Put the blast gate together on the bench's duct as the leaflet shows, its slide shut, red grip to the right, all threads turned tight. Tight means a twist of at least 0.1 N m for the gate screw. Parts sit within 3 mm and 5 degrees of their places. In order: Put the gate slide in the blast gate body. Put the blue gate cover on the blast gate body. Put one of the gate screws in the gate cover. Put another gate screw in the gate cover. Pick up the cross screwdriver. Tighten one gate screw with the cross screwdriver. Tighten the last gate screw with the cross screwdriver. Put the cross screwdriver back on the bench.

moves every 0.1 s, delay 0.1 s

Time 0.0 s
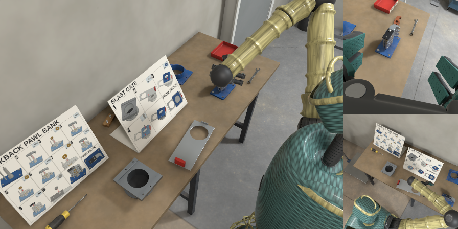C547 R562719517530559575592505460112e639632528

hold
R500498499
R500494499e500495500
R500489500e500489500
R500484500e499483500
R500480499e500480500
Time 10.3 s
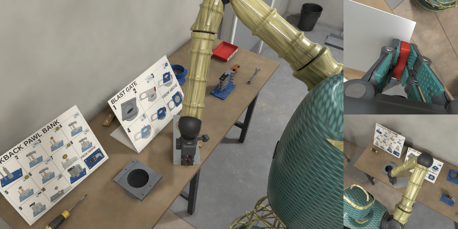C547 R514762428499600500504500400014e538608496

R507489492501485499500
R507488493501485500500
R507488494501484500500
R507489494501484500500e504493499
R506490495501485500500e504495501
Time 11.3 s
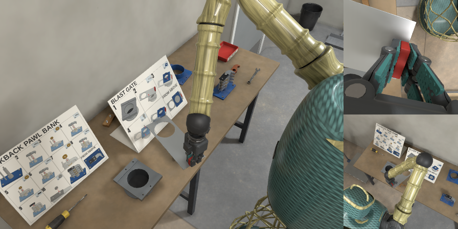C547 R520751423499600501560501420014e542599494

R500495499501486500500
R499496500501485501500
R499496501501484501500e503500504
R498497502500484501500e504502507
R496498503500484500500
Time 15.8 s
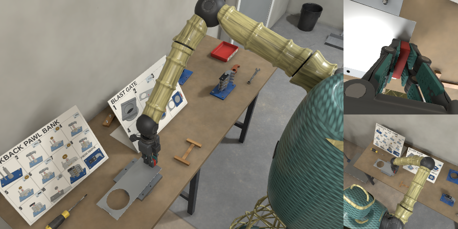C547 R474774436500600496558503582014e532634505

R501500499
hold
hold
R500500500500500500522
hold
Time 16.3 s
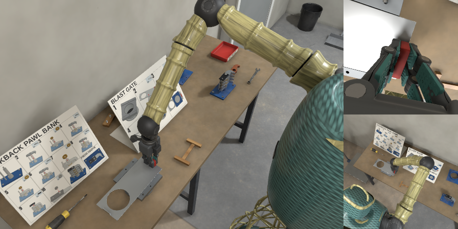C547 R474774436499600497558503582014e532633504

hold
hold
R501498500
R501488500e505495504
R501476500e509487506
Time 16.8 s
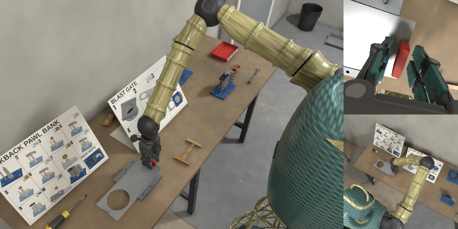C547 R474773436499600497558503582036e532633504

R503468502500501500500e513480508
R506465506500502500500e517475510
R516469514501504501500e522474513
R524474521501506501500
R528479524501506501500
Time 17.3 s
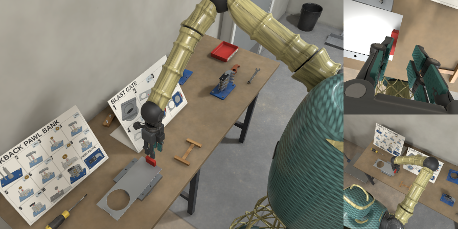C547 R479756440497600498561503579036e540622509

R528482524502506501540
R527484523502507501540e528481516
R525485522501506501540e529485518
R525486522501506500540e528485515
R524486522502506500534e527485513
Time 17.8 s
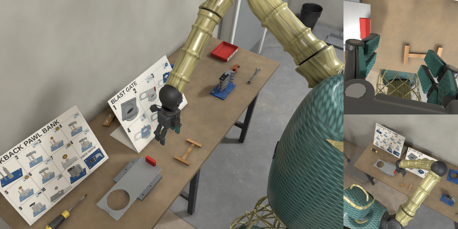C547 R494747453494600501570504571082e556610518

R524485522502506501500e530485513
R525485524502506501500e533485514
R524486525502506500500e532488514
R522487525502506500500e531490513
R521488525502506500500e532490513
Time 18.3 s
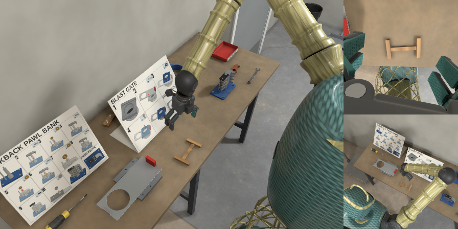C547 R507739467492600505578503563112e574602526

R521488526502506501500e535492513
R521488528502506501500e536493512
R521489530502506500500e537495512
R518490530502506500500e535497511
R515492529502506500500e532498510
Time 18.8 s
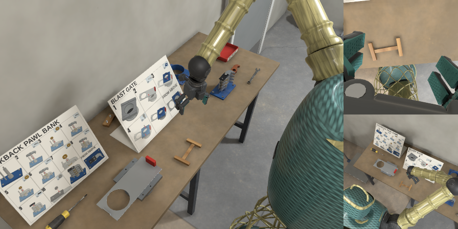C547 R519733483491599508585503553112e594598534

R515493531502506500500e532499510
R515494534503506500500e534501510
R513495535503506501500e532503509
R511496534502506500500e528504508
R509497533502506500500e525504506
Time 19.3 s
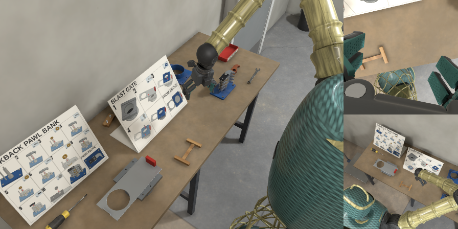C547 R527729501491599513590503543112e614599540

R507498534503506500500e523505506
R506499537503506500500
R505500538503506500500
R504502536502506500500e515506505
R502503534502506501500e512508505
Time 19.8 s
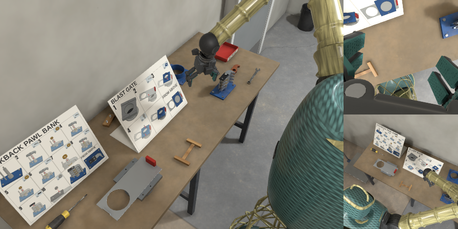C547 R531729521492598517594502533112e627602544

R500505536503506501500e508507504
R499506537503506500500e504507504
R498508536503506500500e501507504
R497509534503506500500e498507503
R496509533503506500500
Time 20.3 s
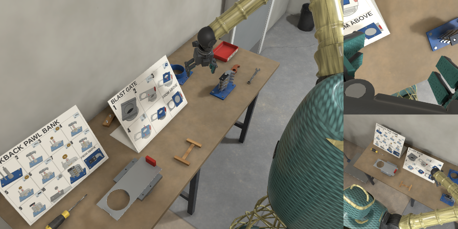C547 R531733541494597521598502522111e632607546

R494510532502506500500
R492513533502506500500
R490515534503506501500e485510504
R490516531503506501500e484511504
R490516528503506500500e482510503
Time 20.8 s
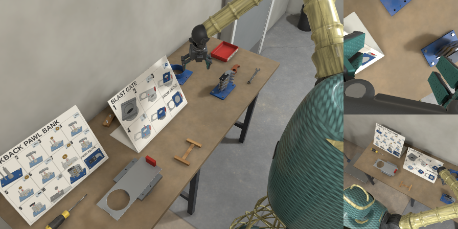C547 R527740560496597526599501510112e626611548

R488516527503506500500
R486518528502506500500
R485519529502506500500
R486519528503506501500
R486518526503505501500e478516502
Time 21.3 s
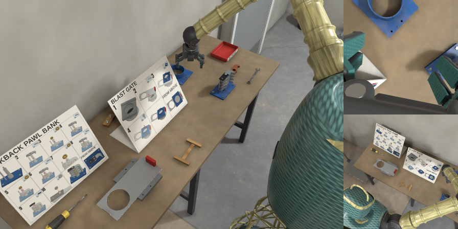C547 R519750576500596529600500498112e613617549

R486518524502505500500
R485519525502506500500
R484520527503506500500
R485520526503506500500
R485519525503505500500e477522499
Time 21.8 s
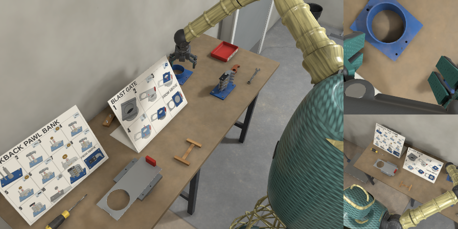C547 R511761591505594533599500487112e599627549

R484520527503506500500
R483522529503507500500
R484519524502505500500
R488514517502504501500
R495506509
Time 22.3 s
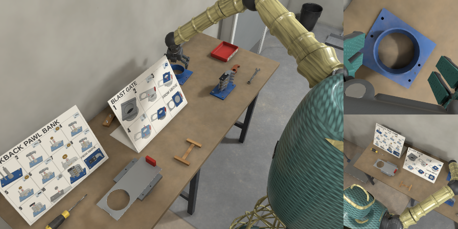C547 R503773606509593535597499476112e584641548

R499501502
hold
hold
hold
hold
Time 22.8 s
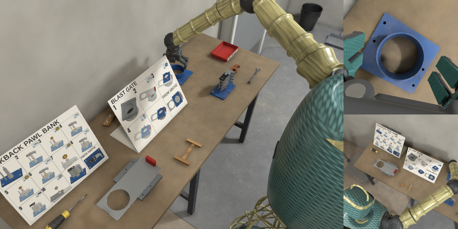C547 R502774607509593536597501475112e582644547

R500498499
hold
hold
hold
R503509501
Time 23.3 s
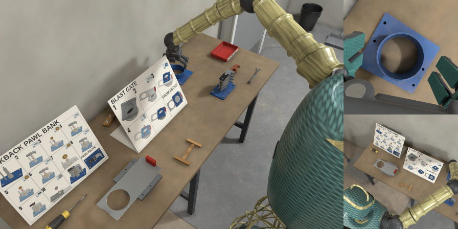C547 R502774607509593536597501475111e582643547

R505518504e498514502
R505523505500500499500e498519502
R504523505
R502521503
R501516501
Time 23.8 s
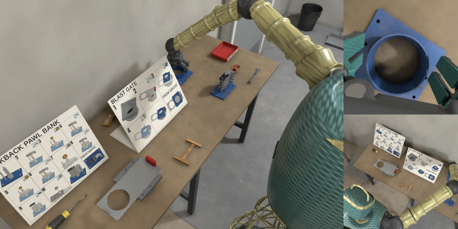C547 R504784609510593535597499475112e580651548

R500508500
hold
hold
R501499499500500500468
hold
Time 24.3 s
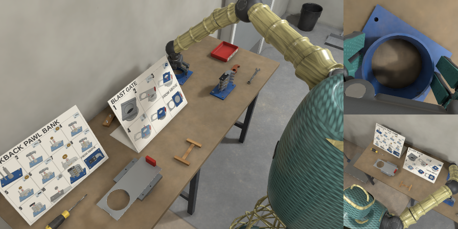C547 R504788610509593536597500475112e579654547

hold
hold
hold
hold
R500487500
R500473499500501500500
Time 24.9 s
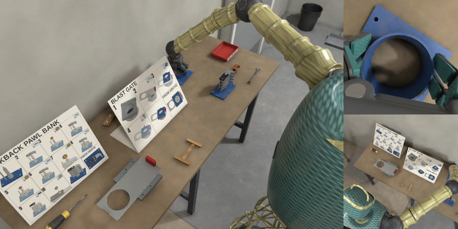C547 R504787610510593536597500475099e579654547

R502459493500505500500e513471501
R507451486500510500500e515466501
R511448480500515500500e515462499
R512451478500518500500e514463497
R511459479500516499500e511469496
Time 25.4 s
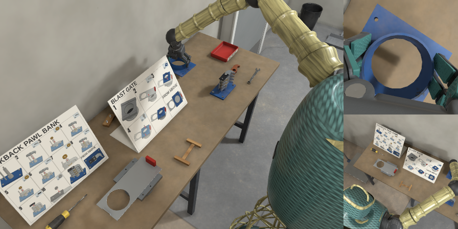C547 R508764604514593534591501459099e586638548

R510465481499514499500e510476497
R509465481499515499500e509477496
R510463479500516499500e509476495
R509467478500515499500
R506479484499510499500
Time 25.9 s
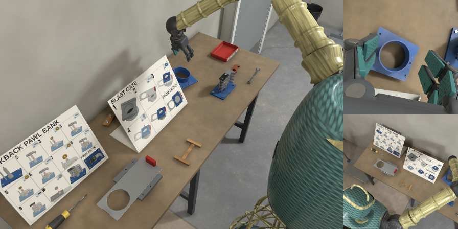C547 R513746594523593529578501437080e592622546

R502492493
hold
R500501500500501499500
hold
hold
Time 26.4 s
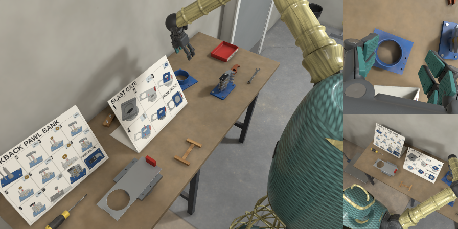C547 R514741591526593526571500430080e594619545

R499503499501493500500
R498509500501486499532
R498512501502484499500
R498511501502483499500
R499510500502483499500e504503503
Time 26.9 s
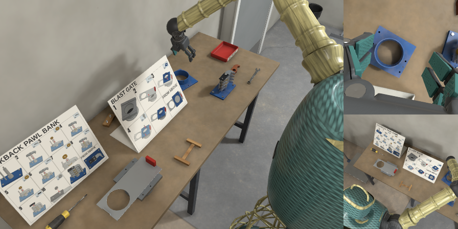C547 R514745591522592533584500445103e593619544

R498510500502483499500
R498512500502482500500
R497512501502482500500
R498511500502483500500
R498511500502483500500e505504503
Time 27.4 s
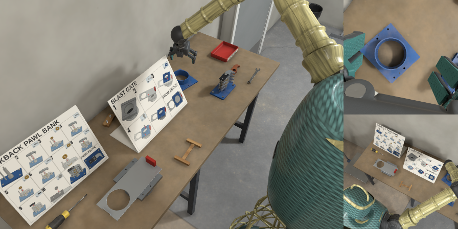C547 R513751592512590541596500473111e594620545

R498511500502483500500e506505504
R498512500502483500500e506503503
R498511500503482501500e506503503
R498512500503482501500e507505504
R498511500502483501500
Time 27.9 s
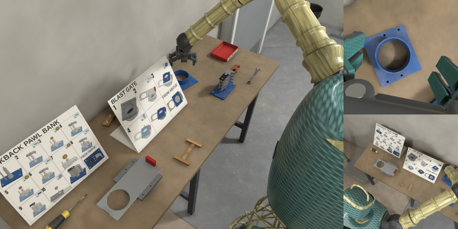C547 R511758592497588547600500506111e597622547

R497511500502483501500
R497512500502483501500
R498512500502483501500e509509506
R499511500502482501500e512510507
R499511500502482501500
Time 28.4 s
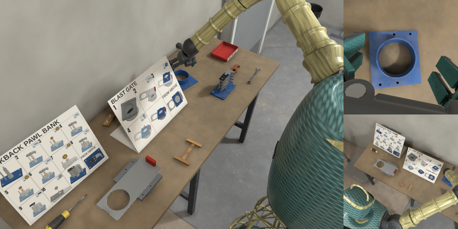C547 R510765593479586546591500542111e600625549

R498511500502483502500
R497511499501483502500
R497510500501484502500
R498508500501487502500
R500505500501493501500
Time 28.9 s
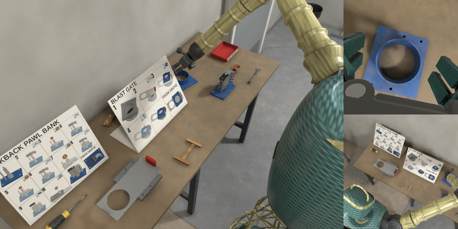C547 R508772593463584539573501568111e604630552

hold
R500499499500500500500
hold
R499500499
R499509502
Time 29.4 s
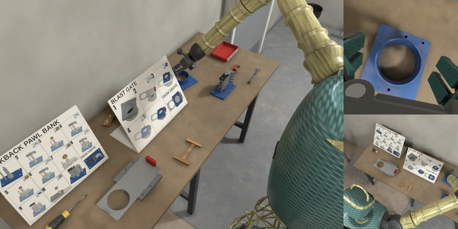C547 R509773593461584538570500571112e605631552

R499518504
R498522505e498522505
R497522505e498523505
R498520503e495519503
R497516502
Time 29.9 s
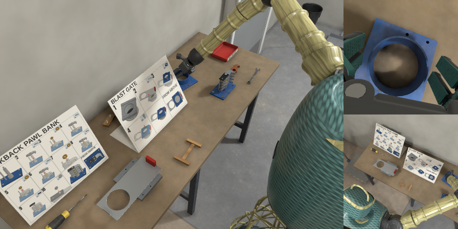C547 R507783596461584538571500571111e603639554

R498509501
hold
hold
hold
R499499499500500500468
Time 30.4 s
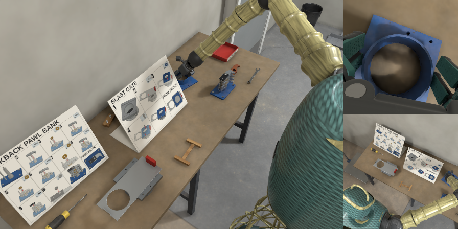C547 R507787596461584538570500571112e601643554

R499499499
hold
hold
R500499499
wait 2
R500487499
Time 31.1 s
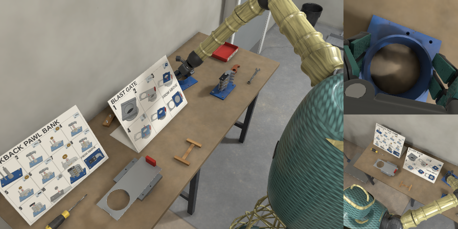C547 R507787596461584538570500571099e601643554

R501473499
R504460497
R508452494500499500500
R513447492e520457492
R516448491500499500500
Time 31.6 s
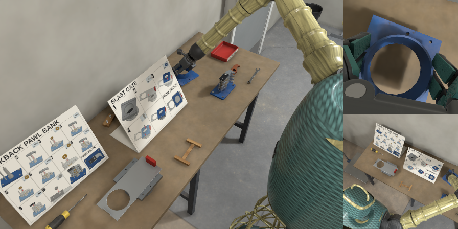C547 R509772595460584538570501572099e606630552

R515455492
R512463492500499499500
R511463490500499499500
R511461488
R511463486500499500500e511467484
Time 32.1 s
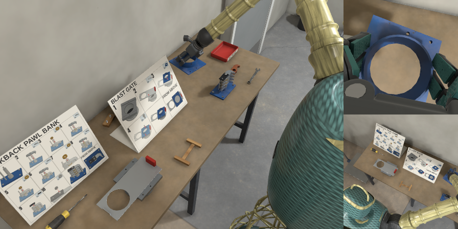C547 R516748591459584537568501573099e616610546

R509466484e510471484
R507467480500499499500e509470482
R505467475e507469480
R504470473500499499500
R502474472
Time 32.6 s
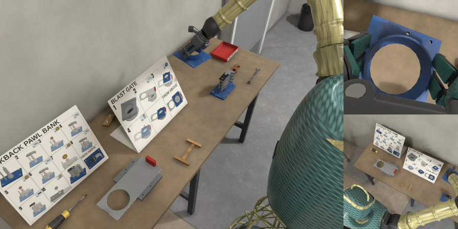C547 R521730581459584536567501574099e624593538

R500477468500499500500
R498478464
R497481465500499500500e505485489
R496485466e503489491
R494487463500499500500e500491492
